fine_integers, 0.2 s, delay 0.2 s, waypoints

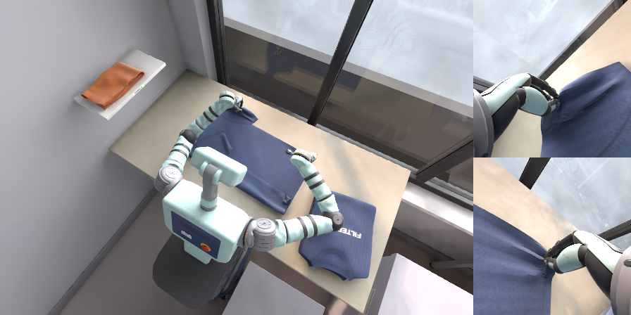R 607 -270 28, 4 -2 -100, 89 -46 4, 0, tips 14 39 102, 18 45 104, 4 45 104. L 741 219 39, 5 0 -100, -100 -5 -5, 0, tips 15 -39 101, 19 -51 104, 3 -46 103. Base. Camera -29 -250 1151, 38 25 -89, 50 -87 -3
60727,-27041,2846,26520,16193,331,0,1395,3881,10191,1757,4475,10439,367,4549,10415,74055,21860,3905,-22521,21413,-496,0,1462,-3892,10124,1896,-5078,10439,297,-4565,10257,0,0,0

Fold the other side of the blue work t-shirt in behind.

60744,-27006,2719,26506,16201,403,0,1504,4937,9740,1673,3634,10025,398,4142,10216,74049,21874,4022,-22562,21426,-435,0,1799,-6633,8256,1621,-2720,9292,379,-3846,9869,50,0,1
